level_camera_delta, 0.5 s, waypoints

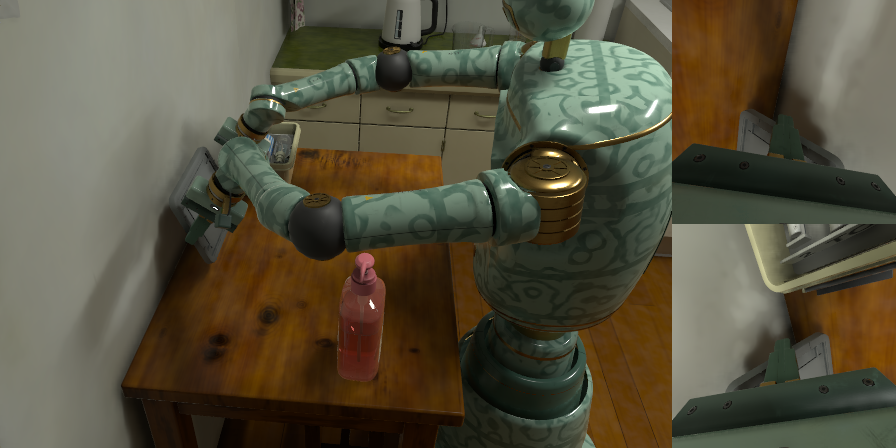R -251 734 1165, -55 83 7, 83 55 -11, 0. L -272 731 917, -55 83 2, -83 -55 8, 0. Base. Camera 1618, 1 60 80, 100 -1 0

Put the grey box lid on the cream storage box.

R573476490489501459500 L570466508493505459500 B500500500
